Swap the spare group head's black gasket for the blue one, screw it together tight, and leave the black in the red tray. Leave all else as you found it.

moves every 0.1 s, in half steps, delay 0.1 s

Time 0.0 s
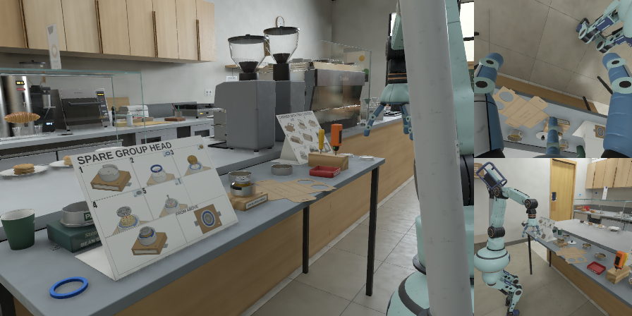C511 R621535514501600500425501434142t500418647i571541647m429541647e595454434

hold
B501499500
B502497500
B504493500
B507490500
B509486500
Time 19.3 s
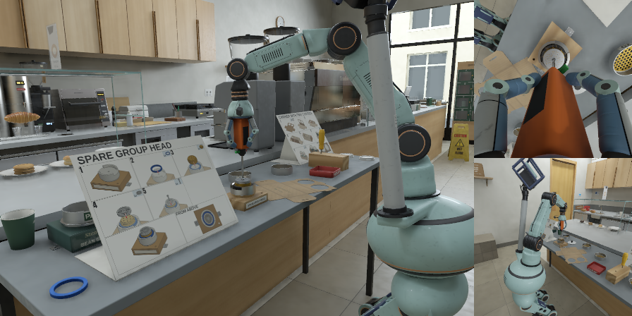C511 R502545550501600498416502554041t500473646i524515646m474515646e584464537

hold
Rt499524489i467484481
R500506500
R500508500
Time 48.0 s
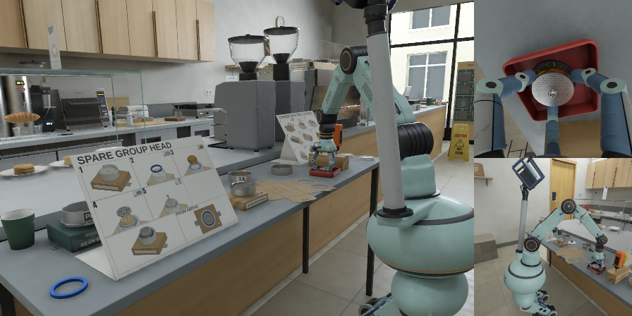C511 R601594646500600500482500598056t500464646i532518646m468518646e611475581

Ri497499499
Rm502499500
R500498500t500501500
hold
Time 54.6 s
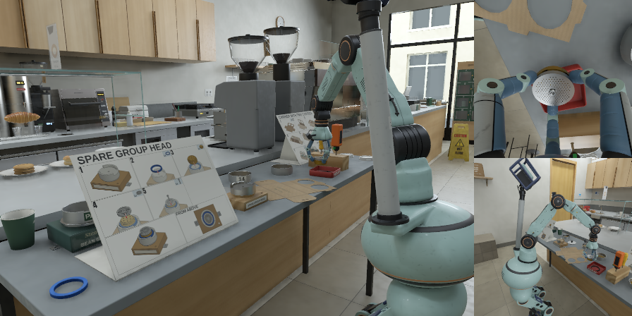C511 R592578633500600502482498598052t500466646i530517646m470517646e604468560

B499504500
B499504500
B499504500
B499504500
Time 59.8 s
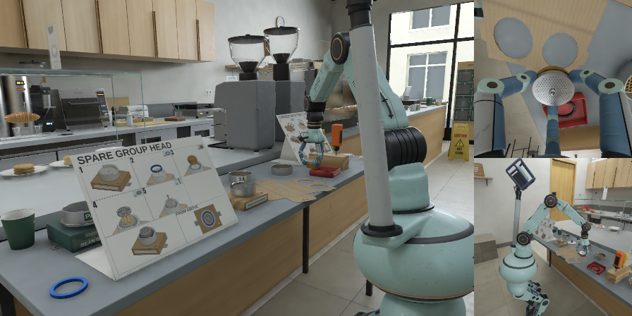C511 R580578616500600502482498598052t500466646i530517647m470517646e593468544

B499504500
B499504500
B499504500
B499503500
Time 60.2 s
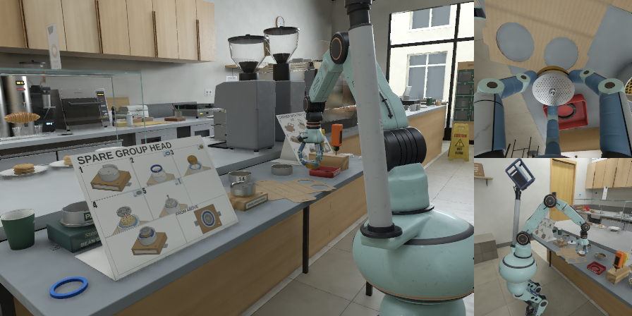C511 R579578615500600502482498598052t500466646i530517647m470517646e592468542

B499503501
B500503501
hold
B500502499
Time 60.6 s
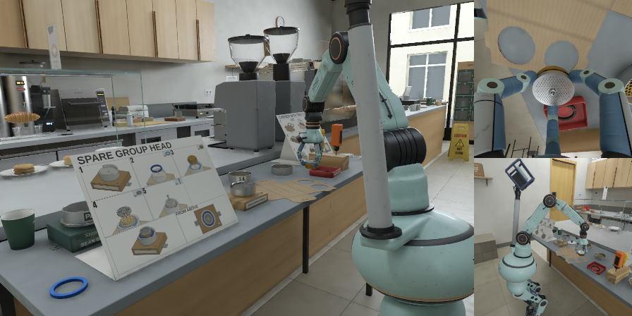C511 R578578614500600502482498598052t500466646i530517647m470517646e591468541

hold
B499502500
hold
hold
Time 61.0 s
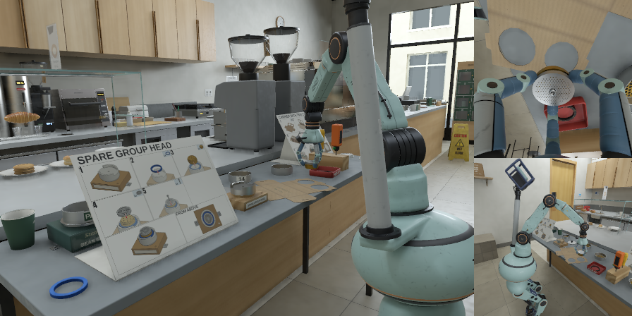C511 R578578613500600502482498598052t500466646i530517647m470517646e590468541

hold
B500502500
B499505500
B497510500
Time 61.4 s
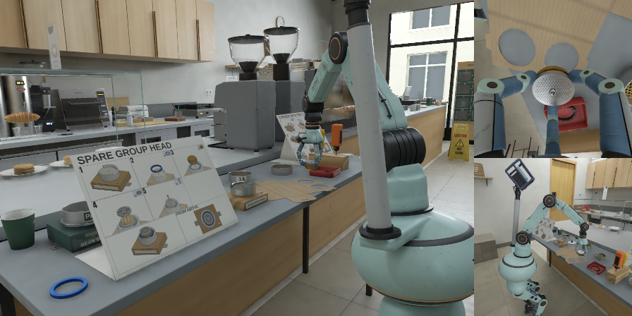C511 R577578613500600502482498598052t500466646i530517647m470517646e590468540

B496514500
B495519500
B495523500
B494526500
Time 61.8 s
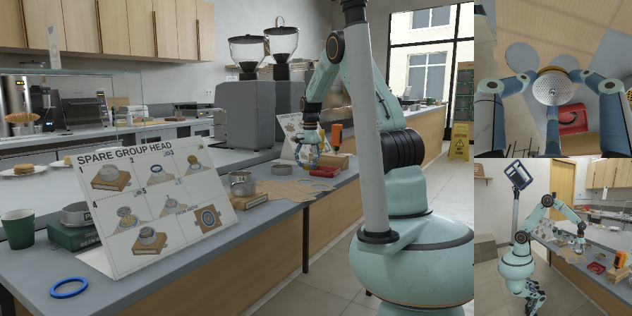C511 R574578607500600502482498598052t500466646i530517647m470517646e587468535

B493529501
B492531501
B492534500
B491535500
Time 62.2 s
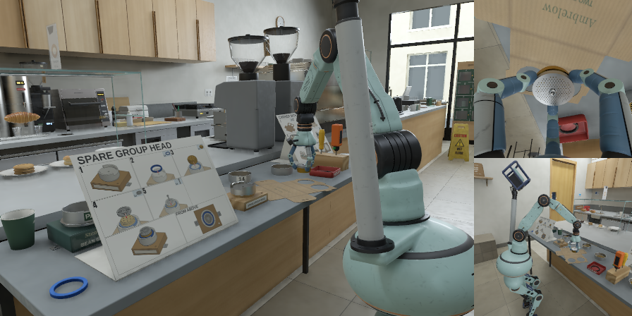C511 R565578596500600502481498598052t500466646i530517647m470517646e579468525

B491537500
B491537500
B491537500
B491536501
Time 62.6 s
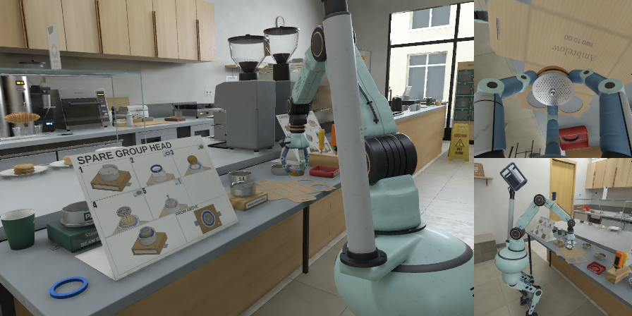C511 R556578582500600502482498598052t500466646i530517647m470517646e570468511

B491535501
B492533500
B492531500
B493528500
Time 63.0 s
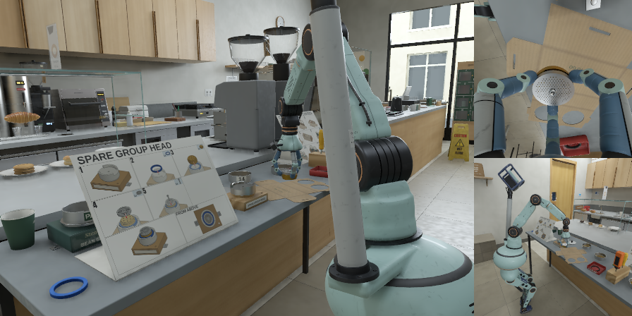C511 R547578569500600502481498598052t500466646i530517647m470517646e560468498

B494525500
B495521500
B496517501
Ri483489493 B497513501
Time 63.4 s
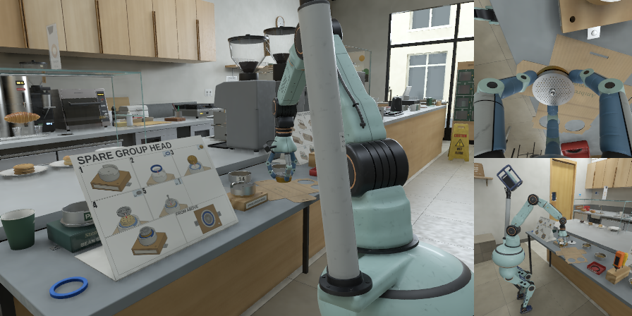C511 R540578561500600502481498598052t500466646i530517647m470517646e554468489

B498508500
B499504500
hold
hold
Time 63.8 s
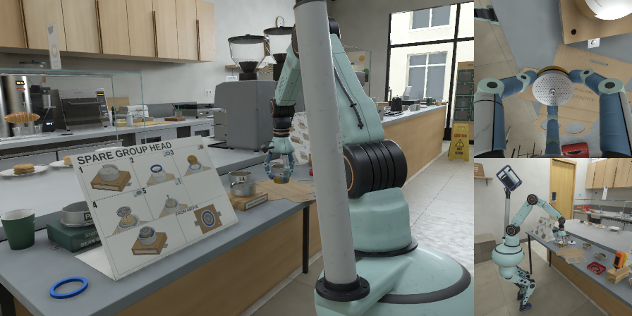C511 R538578558500600502481498598052t500466646i530517647m470517646e551468485

hold
hold
R489480476500492500500
R476462454500482500500
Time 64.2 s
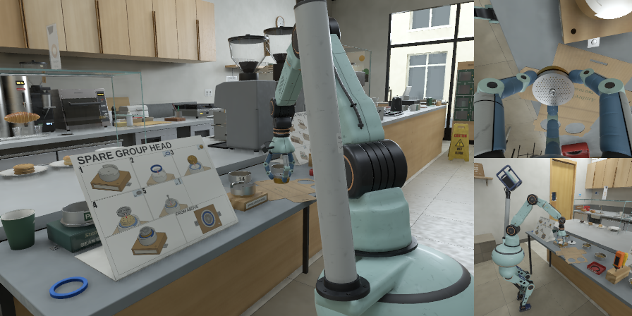C511 R538578558500600502480498598052t500466646i530517647m470517646e551468485

R468450439500476500500
R465446431500474500500
R461444426498472500500
R459446426498470500500
